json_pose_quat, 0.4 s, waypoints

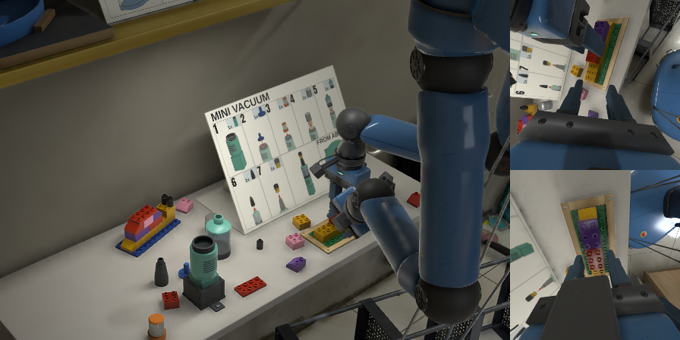R 397 -101 61, 0 0 -100, -98 19 0, 44. L 350 -8 96, 51 -42 -75, -81 7 -59, 44. Base. Camera -319 1255 1132, 49 -68 -54, -80 -60 3
{"right": {"position": [0.397, -0.101, 0.061], "rotation": [0.002, -0.635, 0.772, -0.001], "gripper": 0.044}, "left": {"position": [0.350, -0.008, 0.096], "rotation": [0.071, -0.588, 0.727, -0.347], "gripper": 0.044}, "base": [0.000, 0.000, 0.000]}

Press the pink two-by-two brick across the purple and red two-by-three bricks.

{"right": {"position": [0.342, -0.158, 0.092], "rotation": [-0.001, -0.716, 0.698, 0.000]}, "left": {"rotation": [0.072, -0.587, 0.727, -0.348], "gripper": 0.049}}
